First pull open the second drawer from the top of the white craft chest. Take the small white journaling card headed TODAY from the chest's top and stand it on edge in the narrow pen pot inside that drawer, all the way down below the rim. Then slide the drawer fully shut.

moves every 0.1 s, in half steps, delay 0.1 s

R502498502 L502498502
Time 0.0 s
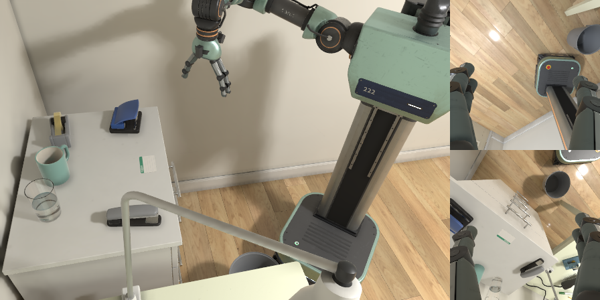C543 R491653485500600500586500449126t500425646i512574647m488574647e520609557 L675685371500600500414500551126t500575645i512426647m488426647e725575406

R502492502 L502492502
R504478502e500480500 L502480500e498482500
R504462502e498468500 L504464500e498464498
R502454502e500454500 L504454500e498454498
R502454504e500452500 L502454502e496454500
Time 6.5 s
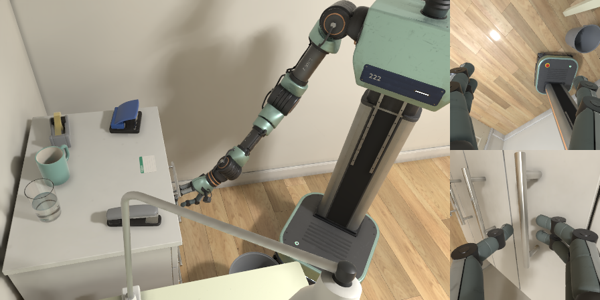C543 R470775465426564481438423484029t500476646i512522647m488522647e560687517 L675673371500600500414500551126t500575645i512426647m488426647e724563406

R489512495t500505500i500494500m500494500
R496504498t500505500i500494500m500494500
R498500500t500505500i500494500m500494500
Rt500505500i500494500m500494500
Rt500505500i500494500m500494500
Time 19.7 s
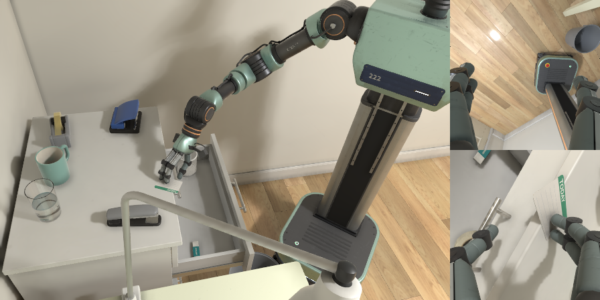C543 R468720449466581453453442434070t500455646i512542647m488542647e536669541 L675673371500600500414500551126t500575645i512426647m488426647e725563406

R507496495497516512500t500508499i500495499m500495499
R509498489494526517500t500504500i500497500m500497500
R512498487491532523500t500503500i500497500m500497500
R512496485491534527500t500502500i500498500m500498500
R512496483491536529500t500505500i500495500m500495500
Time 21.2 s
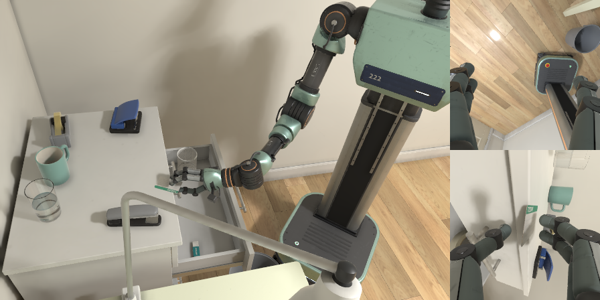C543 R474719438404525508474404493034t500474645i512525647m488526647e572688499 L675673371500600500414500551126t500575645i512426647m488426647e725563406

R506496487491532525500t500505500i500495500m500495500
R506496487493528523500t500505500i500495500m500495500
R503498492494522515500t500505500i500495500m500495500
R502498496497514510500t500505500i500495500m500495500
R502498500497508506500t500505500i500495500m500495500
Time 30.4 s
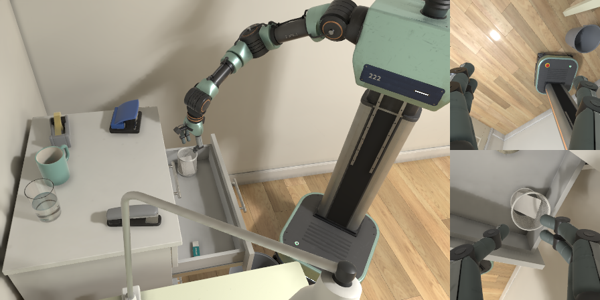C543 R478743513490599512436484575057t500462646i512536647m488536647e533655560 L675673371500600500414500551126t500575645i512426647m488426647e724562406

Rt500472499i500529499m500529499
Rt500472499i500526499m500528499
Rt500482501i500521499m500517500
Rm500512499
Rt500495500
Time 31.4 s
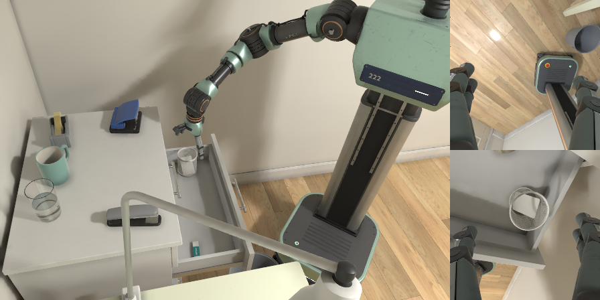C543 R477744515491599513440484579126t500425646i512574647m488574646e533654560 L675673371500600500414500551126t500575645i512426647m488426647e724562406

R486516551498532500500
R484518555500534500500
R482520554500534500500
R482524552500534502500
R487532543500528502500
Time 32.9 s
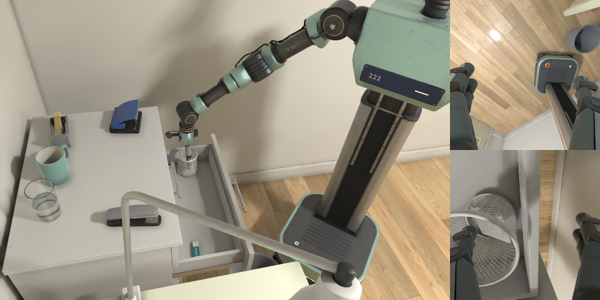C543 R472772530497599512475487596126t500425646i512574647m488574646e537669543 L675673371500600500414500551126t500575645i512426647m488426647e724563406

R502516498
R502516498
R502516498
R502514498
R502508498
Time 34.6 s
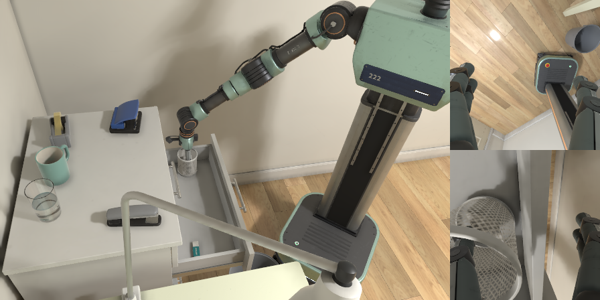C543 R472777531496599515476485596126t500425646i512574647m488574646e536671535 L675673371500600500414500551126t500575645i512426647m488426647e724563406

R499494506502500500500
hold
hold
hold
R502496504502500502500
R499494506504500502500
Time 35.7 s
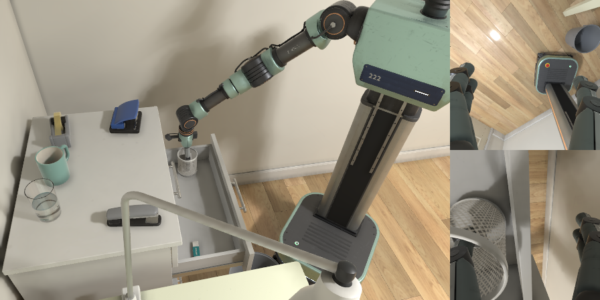C543 R470775534494598520476479595126t500425645i512574647m488574646e537671537 L675673371500600500414500551126t500575645i512426647m488426647e724563406

R499490510506500501500
R499494508
R499496506502500502500
R500496502
hold
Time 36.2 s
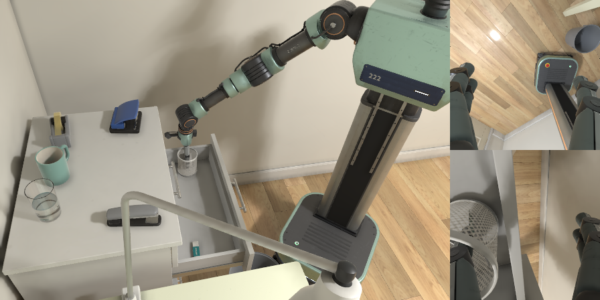C543 R470774536494597524476475594126t500425645i512574647m488574646e537671538 L675673371500600500414500551126t500575645i512426647m488426647e724563406

hold
R502494496t500504500i500495500m500495500
R505490493t500512500i500488500m500487500
R507482491t500512500
R507472489t500510500i500490500m500489500
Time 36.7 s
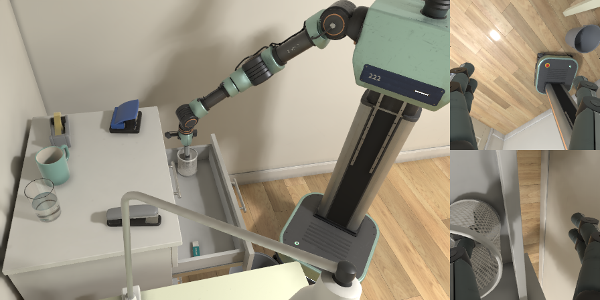C543 R470772535493597524476475594111t500435646i512564647m488563647e537671541 L675673371500600500414500551126t500575645i512426647m488426647e724563406

R505458491t500507500i500490500m500488500
R503446494498500498500t500505500i500489500m500488500
R505438494496500498500t500505500i500490500m500488500
R505434493t500506500i500490500m500488500
R509434491498496500500t500507500i500489500m500488500
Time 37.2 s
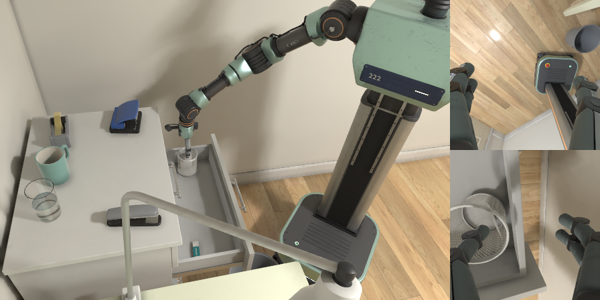C543 R471757532494597523476477594087t500444646i512550647m488547647e536663554 L675672371500600500414500551126t500575645i512426647m488426647e724563406

R518440486500492502500t500508500i500489500m500488500
R535456476504480504500t500509500i500489500m500488500
R552472468507470507500t500509500i500488500m500488500
R558484464509466507500t500509500i500488500m500488500
R559488462511464507500t500509500i500488500m500488500
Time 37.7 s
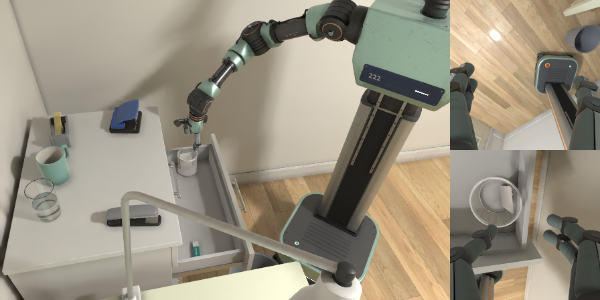C543 R481747525484596525458471586057t500457646i512533647m488529647e536653564 L675673371500600500414500551126t500575645i512426647m488426647e724562406

R561490463511462509500t500511500i500487500m500488500
R558490464511464509500t500512500i500487500m500488500
R561490463511464509500t500512500i500488500m500494500
R561490463511462509500t500513499i500493499m500495499
R558492464511464509500t500514499i500496499
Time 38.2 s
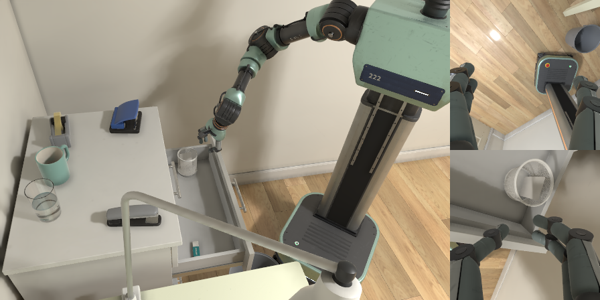C543 R497745515467591526435458563026t500473646i512516647m488516647e546661567 L675673371500600500414500551126t500575645i512426647m488426647e724562406

R559494462511464509500t500502499i500497499m500497499
R557496460509464511500t500500499m500498500
R555500460509464513500t500502500i500501500m500501500
R553504460508464515500i500500499m500501500
R551508458506466517500t500503500i500500499
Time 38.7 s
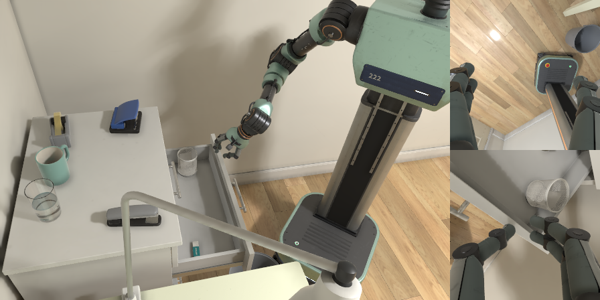C543 R511744504449584519424445534017t500480645i512515646m488515646e570678564 L675673371500600500414500551126t500575645i512426647m488426647e724562406

R549514455506466519500i500499500
R546518453506464519500i500502501m500501500
R543520455504466521500t500501500i500501501m500500501
R543524455501466522500m500499500
R541526454501466522500m500499500
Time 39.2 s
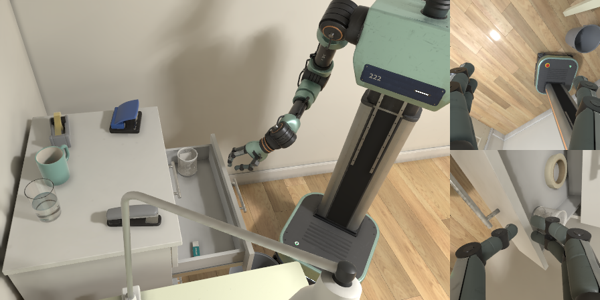C543 R524749490431572504428431507016t500482645i512515646m488515647e601685555 L675673371500600500414500551126t500575645i512426647m488426647e724562406

R537524456502468520500t500502500i500499500m500499500
R530526463502472520500t500501500m500499500
R521530472500476518500
R510534481498480518500
R501536490498484518500t500501500i500499500
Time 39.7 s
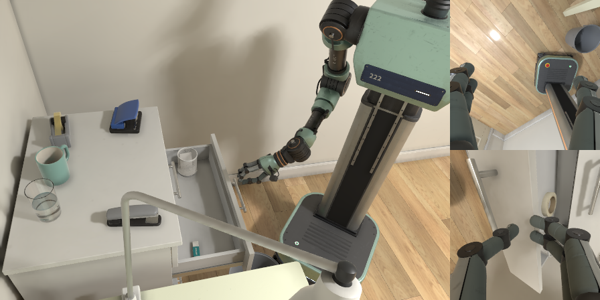C543 R530757480420558486443419490014t500483645i512514646m488514646e613685548 L675673371500600500414500551126t500575645i512426647m488426647e724562406

R494536495496488516500i500500501
R490534499496490514500i500499500m500499500
R492524501497494510500
R496514502497496506500i500500499m500501500
R498506502500498504500
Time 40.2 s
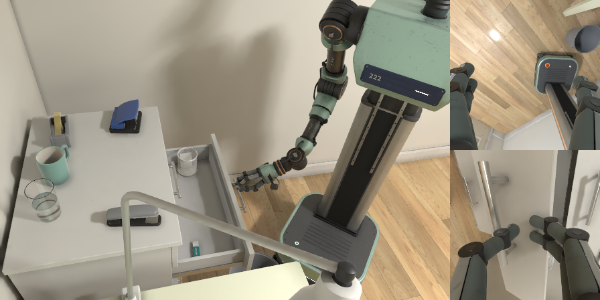C543 R529765479415549478453413488012t500484645i512514646m488513646e610687546 L675673371500600500414500551126t500575645i512426647m488426647e724562406

Ri500501500
hold
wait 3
R498500504
hold
hold
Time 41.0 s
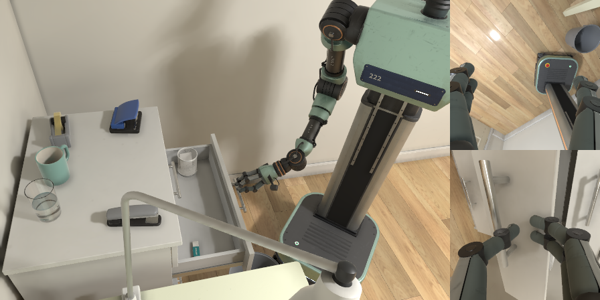C543 R529765479415548478453412488013t500484645i512514646m488515646e609687546 L675673371500600500414500551126t500575645i512426647m488426647e724562406

hold
R494500501
R490500499
R484500496500500502500
R480502496
R478502498498500502500
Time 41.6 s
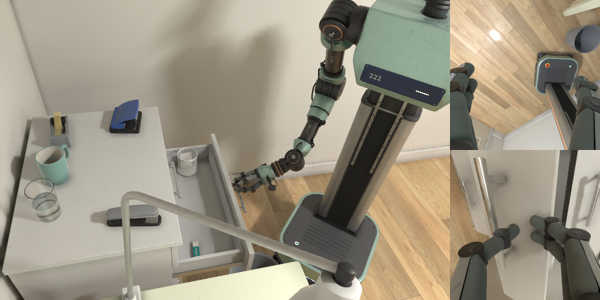C543 R526765479415548478454412488013t500484645i512514646m488515646e608688545 L675673371500600500414500551126t500575645i512426647m488426647e724562406

R476502497
R466500494m500501501
R447500488
R422502481i500505503m500505503
R400504475i500507503m500507503
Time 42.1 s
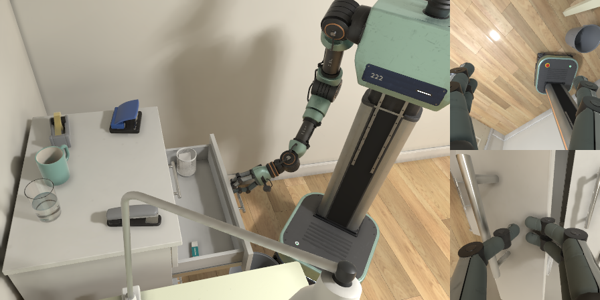C543 R521765478414546478455411489006t500484645i512508643m488507643e602689544 L676673371499600500414499551126t500575645i512426647m488426647e724562406

R389504471i500509504m500509504
R385504471i500510504m500511504
R387502471i500511505m500512505
R389500471i500512505m500513505
R393498472i500512505m500513505
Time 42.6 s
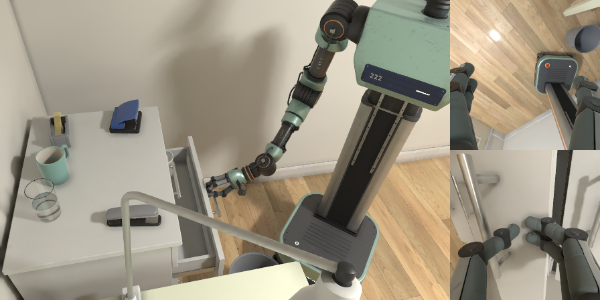C543 R494766471414547478455412489007t500484645i512508643m488508643e580692534 L675673371500600500414500551126t500575645i512426647m488426647e724562406

R395498472500500500500i500513506m500514506
R404498475i500514506m500515506
R420496479i500515506m500516506
R439494485i500516506m500517506
R455494489i500516505
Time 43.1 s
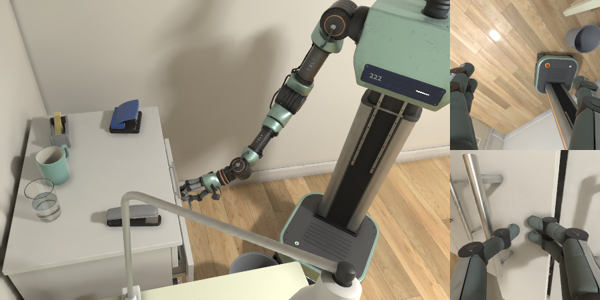C543 R473766466414547478455412488010t500484645i512512646m488512646e566690523 L675673371500600500414500551126t500575645i512426647m488426647e724563406

R465492490i500516505m500516505
R467490490m500516504
R469490490
R467490490
R467490490i500515504m500516504
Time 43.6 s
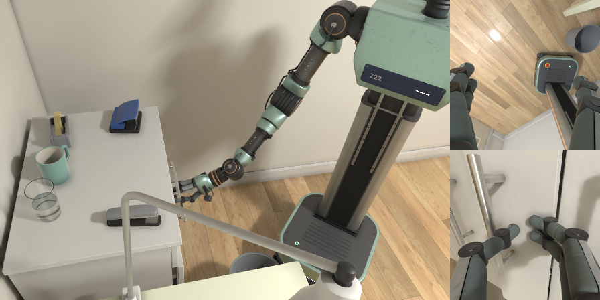C543 R468767464415547478454412488012t500484645i512514647m488513647e562688519 L675673371500600500414500551126t500575645i512426647m488426647e724562406

R469490490
R475490493m500515503
R481490494i500514503
Ri500513503
Ri500513503m500513503
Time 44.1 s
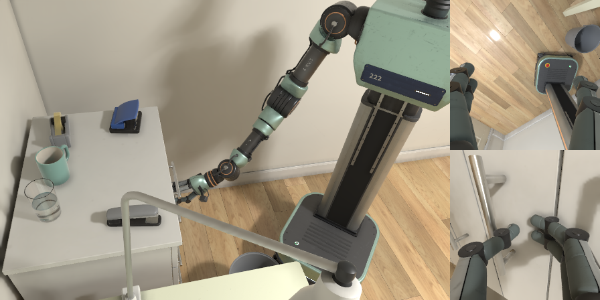C543 R465767463415547478454412488014t500484645i512515648m488515647e560687516 L675673371500600500414500551126t500575645i512426647m488426647e724562406

hold
Ri500513503m500513503
R484490496
R494486497i500513503
R510480503t500496500i500518501m500518502
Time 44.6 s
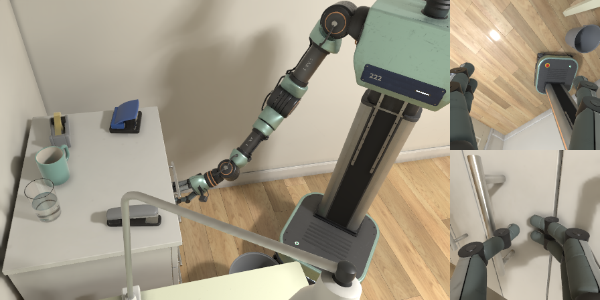C543 R465766463415547478454412488014t500484645i512515647m488515647e561688517 L675673371500600500414500551126t500575645i512426647m488426647e724562406

R537468510t500487500i500527499m500527500
R562462517t500485501i500528498m500528498
R580460523t500488500i500508498m500508498
R584458524t500494500i500494499m500494499
R576464521i500488500m500489500
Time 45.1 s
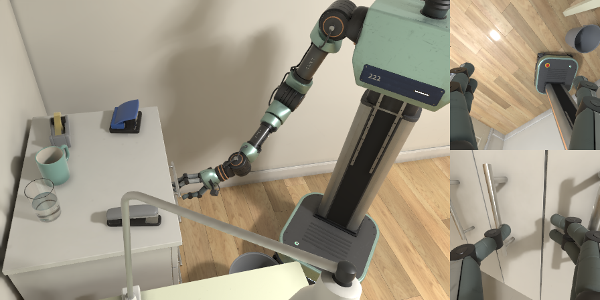C543 R477759466414547478455412488055t500471646i512543647m488543647e570690532 L675673371500600500414500551126t500575645i512426647m488426647e725563406

R564470517m500491500
R543478511
R525486507
R512492503
hold
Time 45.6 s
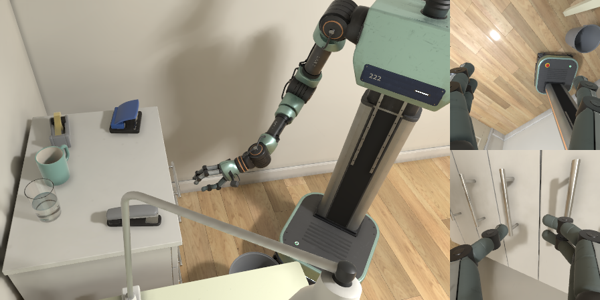C543 R492752470414547478455412488045t500468645i512531647m488531647e581690543 L675673371500600500414500551126t500575645i512426647m488426647e724562406

hold
R500500502
hold
hold
hold
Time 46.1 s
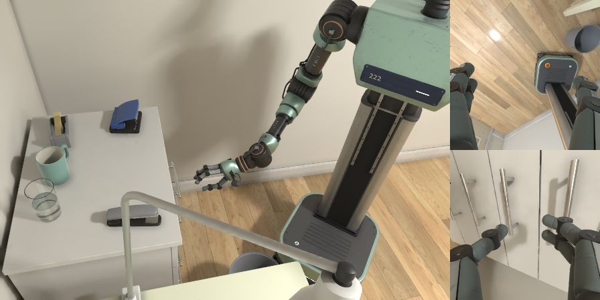C543 R492752470414547478455412488045t500468645i512531647m488531647e581690543 L675673371500600500414500551126t500575645i512426647m488426647e724562406

hold
hold
hold
